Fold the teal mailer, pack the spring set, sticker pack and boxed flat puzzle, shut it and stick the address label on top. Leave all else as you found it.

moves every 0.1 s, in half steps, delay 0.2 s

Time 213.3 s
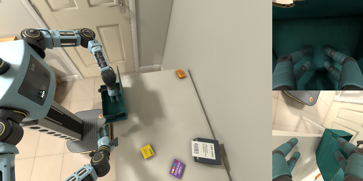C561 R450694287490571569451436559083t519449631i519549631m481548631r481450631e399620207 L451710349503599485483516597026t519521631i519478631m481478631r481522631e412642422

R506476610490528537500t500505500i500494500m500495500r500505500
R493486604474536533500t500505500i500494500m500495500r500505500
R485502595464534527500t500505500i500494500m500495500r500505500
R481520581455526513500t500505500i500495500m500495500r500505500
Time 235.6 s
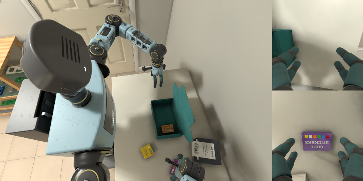C561 R543704243500600500545500589100t518442631i519558631m481558631r481442631e503619185 L520686370502599486487514598083t518550631i519451631m481451631r481549631e458621422

R493536499t500506500i500495500m500496500r500504500
R496524499t500506500i500495500m500496500r500504500
Rt500506500i500495500m500496500r500504500
Rt500506500i500495500m500496500r500504500
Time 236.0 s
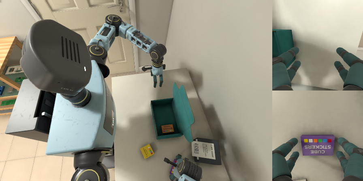C561 R542709243500600500546500589087t518449631i519552631m481553631r481447631e503621185 L520686370502599486487514598083t518550631i519451631m481451631r481549631e458621422

Rt500506500i500495500m500496500r500504500
Rt500501500i500499500m500496500r500504500
R499494501m500496500r500504500
R499470501m500501500r500504500e497484494
R500438500r500505500e493472490
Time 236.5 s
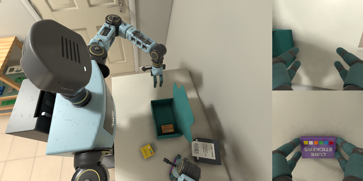C561 R542711243500600500546500589077t518455631i519548631m481548631r481452631e503622185 L520686370502599486487514598083t518550631i519451631m481451631r481549631e458621422

R499400499t500503500i500496500m500496500r500503500
R497376500500504500500t500507500i500490500m500489500r500507500
R487388505500528500500t500510500i500484500m500483500r500512500
R478416515500556500500t500510500i500484500r500514500
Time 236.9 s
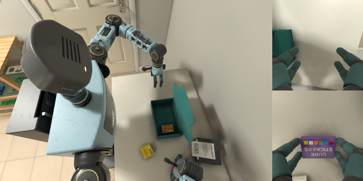C561 R542703243500600500546500589077t518455631i519549631m481549631r481455631e502618184 L521686370502599486487514598083t518550631i519451631m481451631r481549631e458622422

R470454532499578501500t500510500
R469476553499584501500m500486500
R473492587500568503500e558496546
R478496620501550501500e582496574
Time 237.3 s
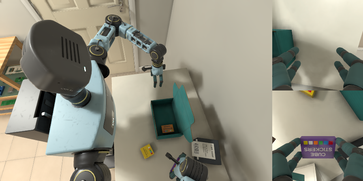C561 R539687245501600500565499576074t518456631i519546631m481546631r481456631e499615182 L520686370502599486487514598083t518550631i519451631m481451631r481549631e458622422

R482500642500536500500e597496599
R484500652501530499500
R485500656501528499500
R484500655503526500500
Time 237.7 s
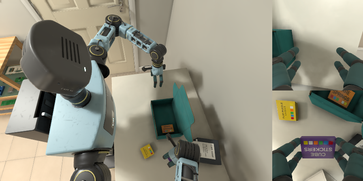C561 R536686261500600499587501550074t518456631i519546631m481546631r481456631e511614192 L520686370502599486487514598083t518550631i519451631m481451631r481549631e458622422

R484500655503526500500
R484500655503526500500e547512643
R484500655501526499500e534512647 L499500499
R485498656501526499500e520512648
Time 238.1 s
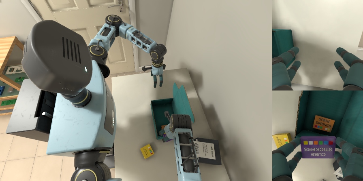C561 R534687287500600499594501535074t518456631i519546631m481546631r481456631e524616213 L520686370502599486487514598083t518550631i519451631m481451631r481549631e458622422

R485500653501526499500e508514650
R486498646504526498500e496512639
R489500605504518498500
R493498557504510498500
